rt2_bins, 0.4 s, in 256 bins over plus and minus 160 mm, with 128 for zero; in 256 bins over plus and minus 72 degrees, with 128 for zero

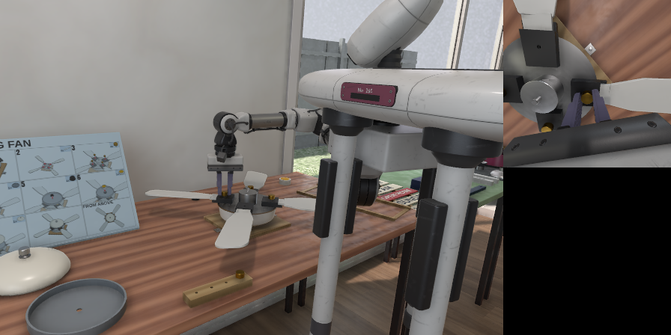R 573 248 105, -1 0 -100, 24 97 0, 20. Base. Camera -510 637 490, 88 -39 -25, -40 -92 4

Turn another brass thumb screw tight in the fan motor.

0 128 128 128 129 128 128 185 128 128 128
